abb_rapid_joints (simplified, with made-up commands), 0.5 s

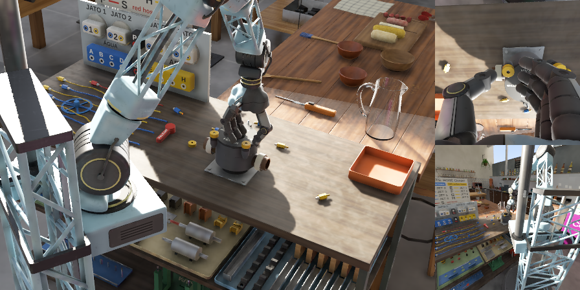R joints 21 26 44 123 -28 41 -75, 566 140 992, 0 0 -100, -44 90 0, 40, tips 0 -33 176, 30 30 178, 0 30 178, -30 30 178. Torso joints 519. Base. Camera -321 -1158 2010, 43 71 -56, 87 -50 4
MoveAbsJ [21.1,26.3,43.7,122.9,-28.3,40.8,-74.7], v10, fine, tool0;
g_MoveTo 39.9;
Set_thumb [0.0,-32.8,176.2];
Set_index [30.3,29.6,177.9];
Set_middle [0.0,30.5,178.4];
Set_ring [-30.3,29.8,177.8];
Set_torso [518.7];
Set_base [0.0,0.0,0.0];

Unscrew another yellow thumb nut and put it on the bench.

MoveAbsJ [9.3,22.5,29.2,123.3,-17.8,38.2,-26.9], v150, fine, tool0;
g_MoveTo 39.8;
Set_thumb [0.0,-32.7,176.3];
Set_index [30.3,29.1,178.3];
Set_middle [0.0,30.6,178.4];
Set_ring [-30.3,29.9,177.8];
